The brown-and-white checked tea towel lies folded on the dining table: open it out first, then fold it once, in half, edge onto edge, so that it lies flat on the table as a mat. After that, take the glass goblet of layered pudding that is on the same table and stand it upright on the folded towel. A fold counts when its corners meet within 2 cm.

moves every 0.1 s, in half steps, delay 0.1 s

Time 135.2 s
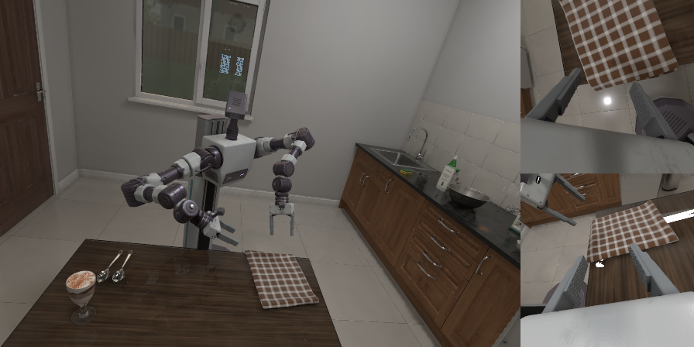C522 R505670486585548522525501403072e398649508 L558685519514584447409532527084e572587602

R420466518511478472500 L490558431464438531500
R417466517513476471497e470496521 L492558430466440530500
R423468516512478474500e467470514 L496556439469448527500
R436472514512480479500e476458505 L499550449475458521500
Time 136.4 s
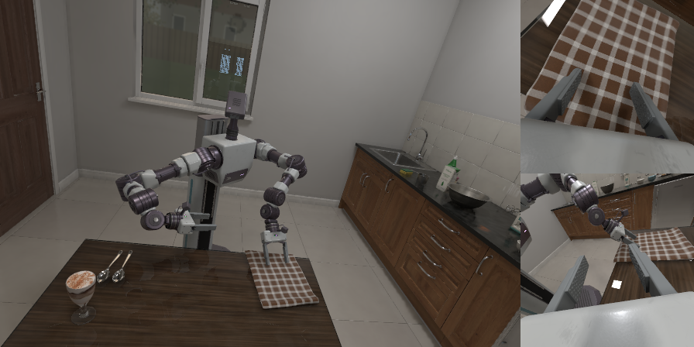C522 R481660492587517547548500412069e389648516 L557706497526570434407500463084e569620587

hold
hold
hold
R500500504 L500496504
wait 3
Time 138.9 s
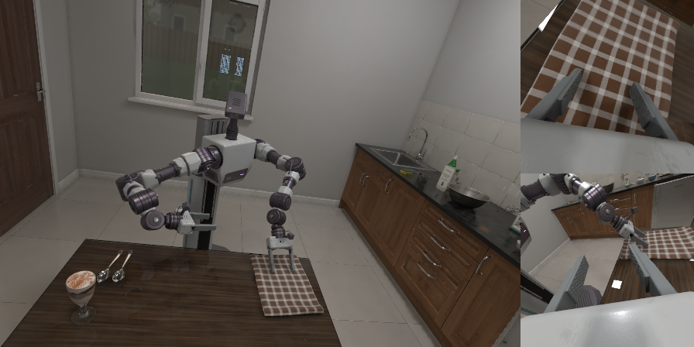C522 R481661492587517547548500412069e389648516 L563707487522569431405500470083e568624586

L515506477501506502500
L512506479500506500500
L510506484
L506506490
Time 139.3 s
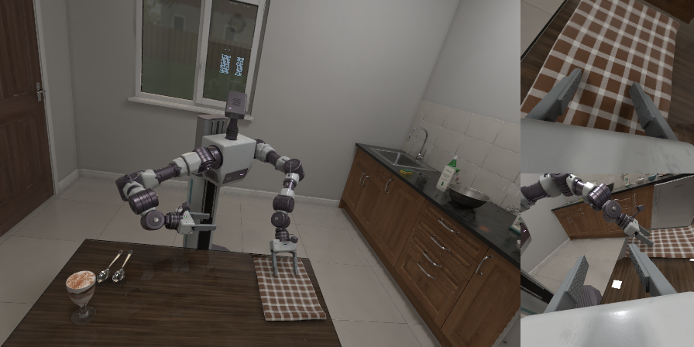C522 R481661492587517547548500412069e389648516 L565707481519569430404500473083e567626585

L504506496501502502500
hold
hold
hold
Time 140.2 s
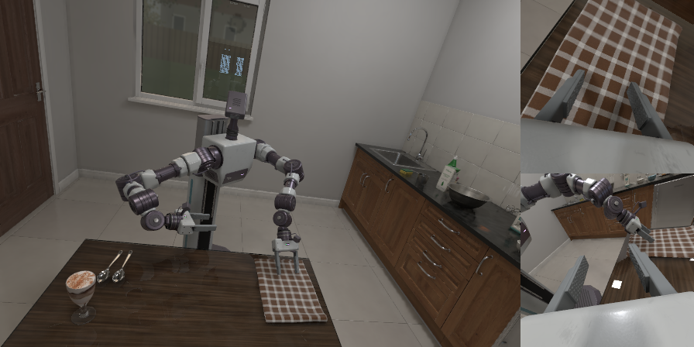C522 R481661492587517547548500412069e389648516 L568704482521572434405499468072e567626585

L533488557520458513485
L533502562521456514500
L533504562521456514497
L533504562521456514500
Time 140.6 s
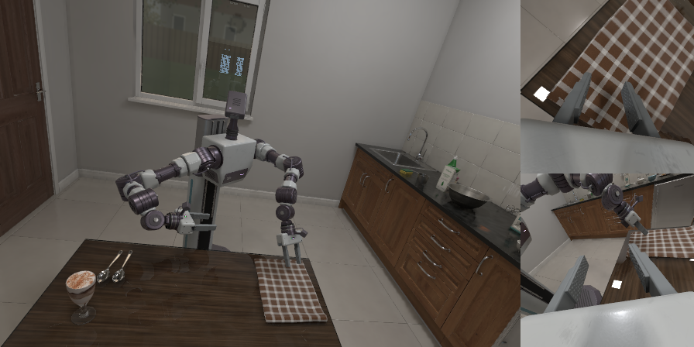C522 R481661492587517547548500412069e389648516 L574701491530582451417497444051e565622584

L530500559521460514500
L521500546516470510500
L514500533510480506500
L506500517506490504500
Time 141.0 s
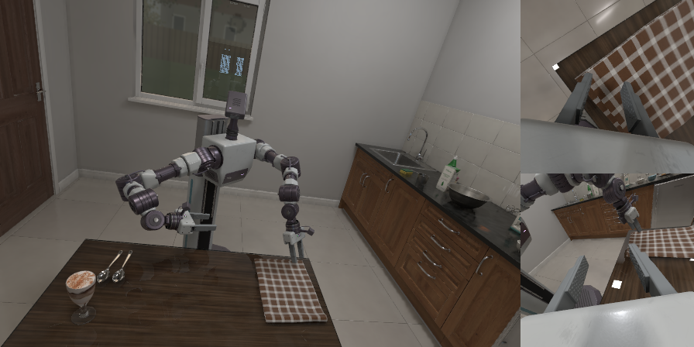C522 R481661492587517547548500412069e389648516 L581702502533590471435499424048e561622581

hold
hold
hold
hold
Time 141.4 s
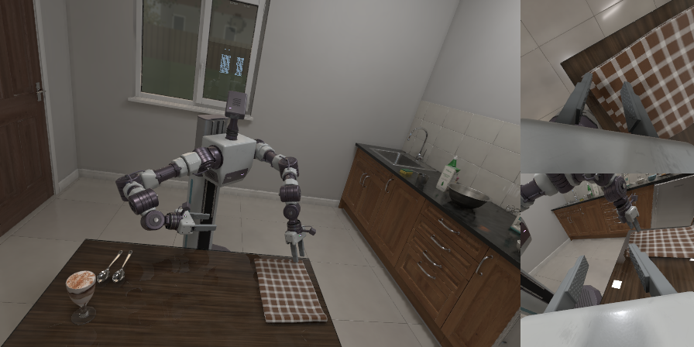C522 R481661492587517547548500412069e389648516 L582702503533591475439500421048e559622580

L498498505
hold
hold
L500500504
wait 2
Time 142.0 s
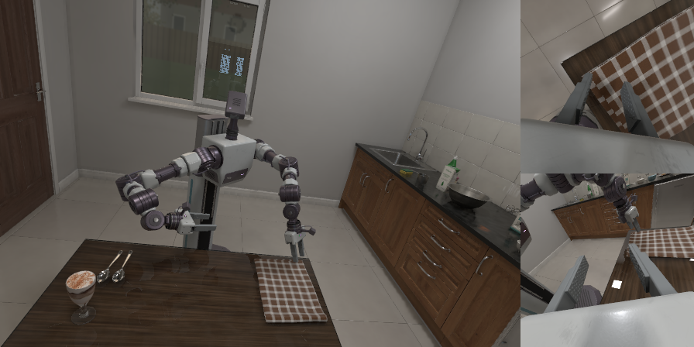C522 R481661492587517547548500412069e389648516 L581702504533591475439500421048e559622580

hold
L499500503
L501504502
L504510498497498499500
L507516496
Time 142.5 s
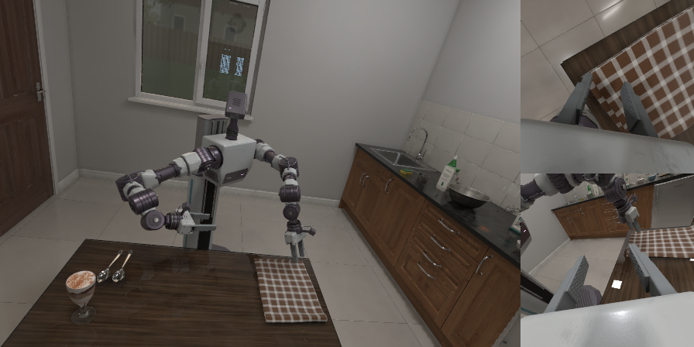C522 R481661492587517547548500412069e389648516 L582703503533591475439500421048e559623580

L508518494
L508518494499500498500
L506512495
L504510498
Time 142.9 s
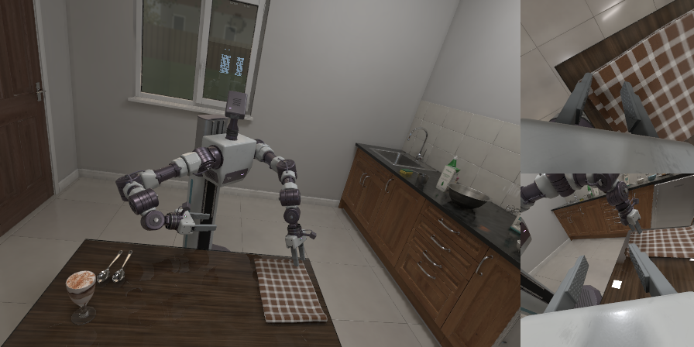C522 R481661492587517547548500412069e389648516 L583707502534591474440500420048e556626579

hold
hold
hold
hold
L500498504
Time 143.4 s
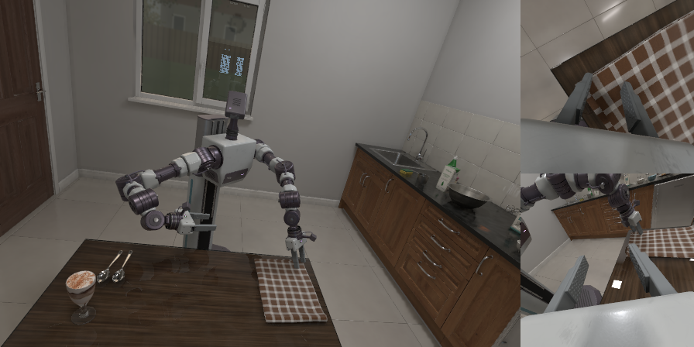C522 R481661492587517547548500412069e389648516 L584708501534590474440500420048e555628578

L500500504
L502502504
L502504504
hold
L500502504500500500493
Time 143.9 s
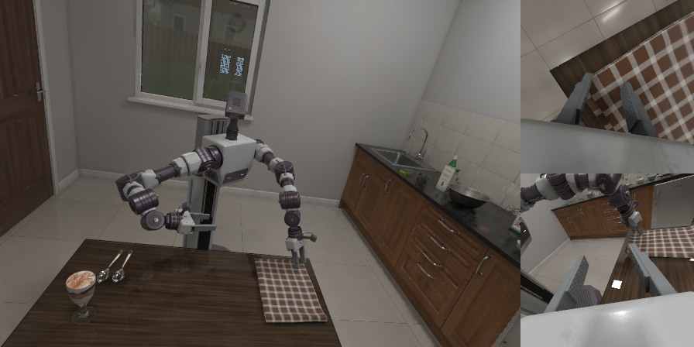C522 R481661492587517547548500412069e389648516 L584709501534590474440500420048e554628578

L500504504
L499504503500500500490
L499504503500500500493
L499502503498500501490
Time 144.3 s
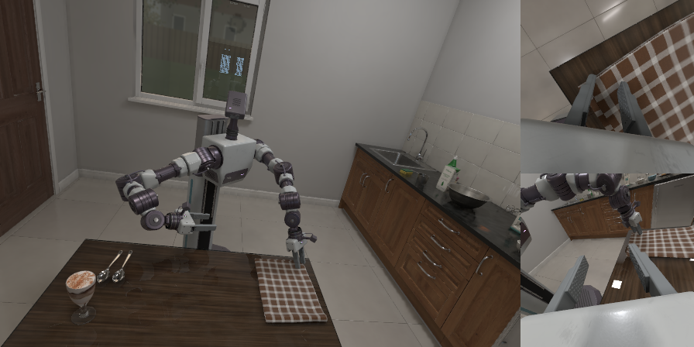C522 R481661492587517547548500412069e389648516 L585709500534590474440500420036e553629577

L500502504
L500502504498500501490
L499504503500500500500
L499504503500500500490
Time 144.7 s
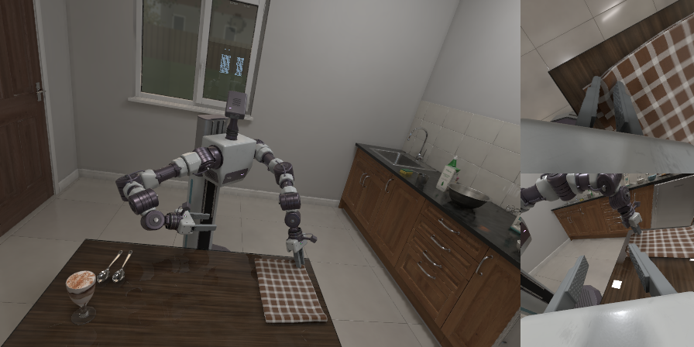C522 R481661492587517547548500412069e389648516 L585710500534590474440500420020e554629577

L499502503
L502504504500500500492
L500502504500500500494
hold
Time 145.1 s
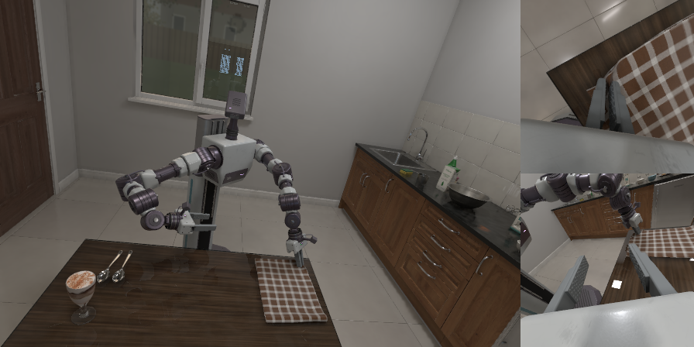C522 R481661492587517547548500412069e389648516 L585711500534590474440500420005e552630577

L500500504500500500495
hold
hold
hold
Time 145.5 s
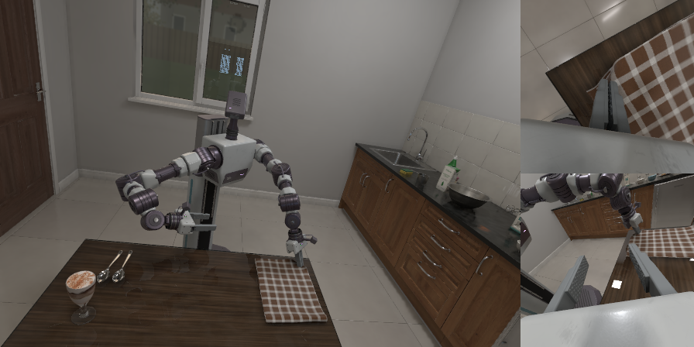C522 R481661492587517547548500412069e389648516 L585711500534590474440500420002e551631576

L501502506
hold
hold
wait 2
L496482504
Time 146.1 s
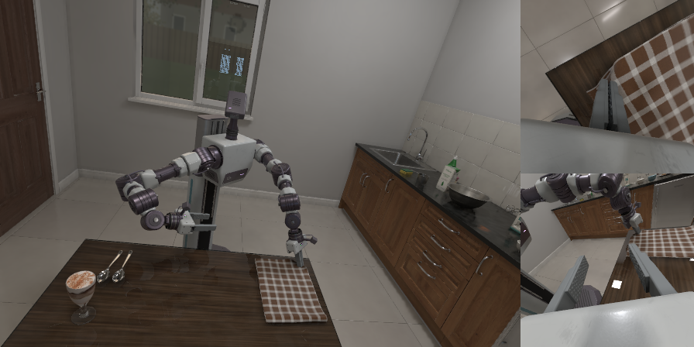C522 R481661492587517547548500412069e389648516 L585711500534590474440500420002e551631576

L491466504
L487446502
L486440503
L491456504
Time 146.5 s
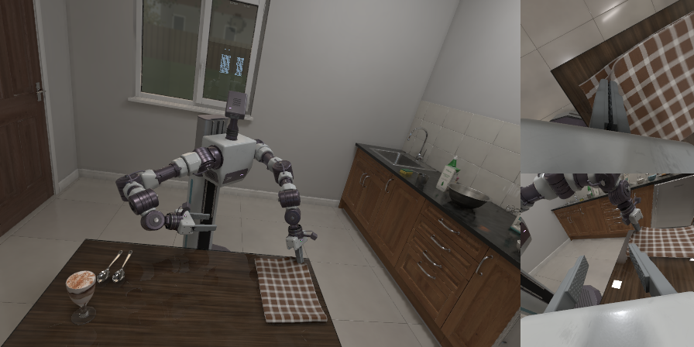C522 R481661492587517547548500412069e389648516 L583704499534590474440500420002e552627576

L496480506
hold
L500498504
hold
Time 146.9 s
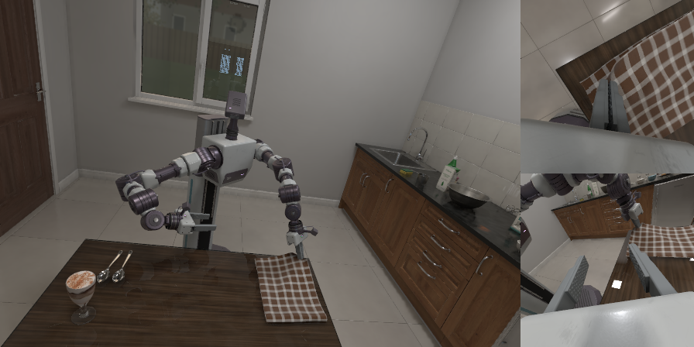C522 R481661492587517547548500412069e389648516 L583700499534590474440500420002e552623577

hold
hold
hold
L496498506
hold
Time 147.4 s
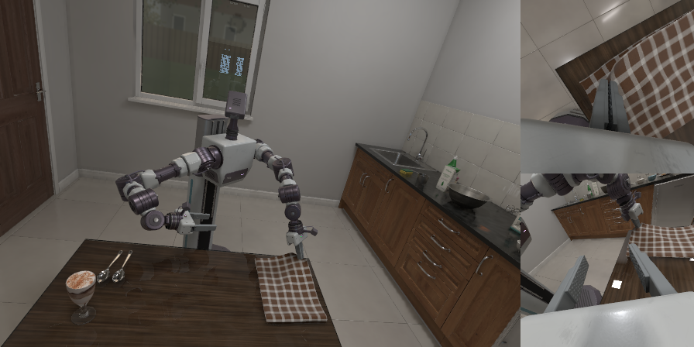C522 R481661492587517547548500412069e389648516 L583700499534590474440500420002e551623576

L499498507
hold
hold
hold
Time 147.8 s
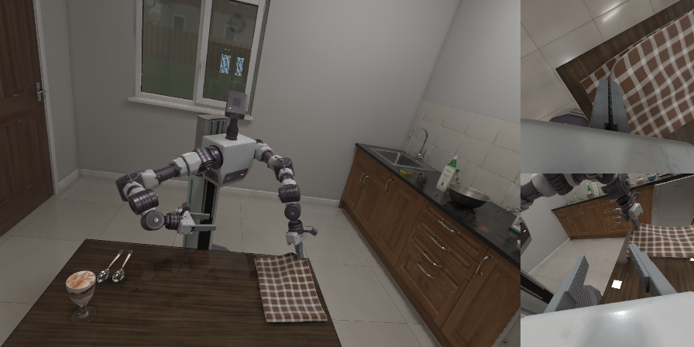C522 R481661492587517547548500412069e389648516 L583700499534590474440500420002e552623577

hold
L496490506498502501500
L496480506496502500500
L495466507496504500500
L492456506494506501500
L487444509494508501500
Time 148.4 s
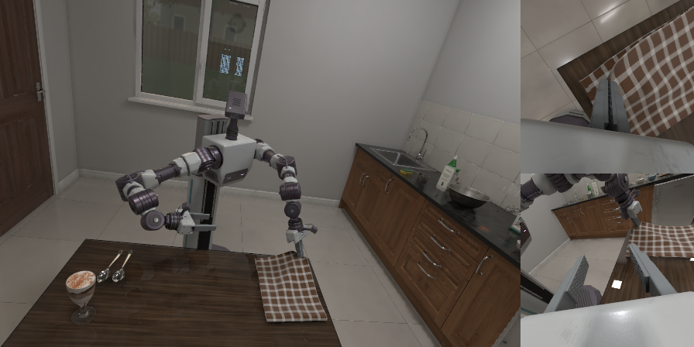C522 R481661492587517547548500412069e389648516 L582697500534590472439499421002e556620579

L487432511492508502500
L485418510490510503500
L482406509487512502500
L480390510487514500500
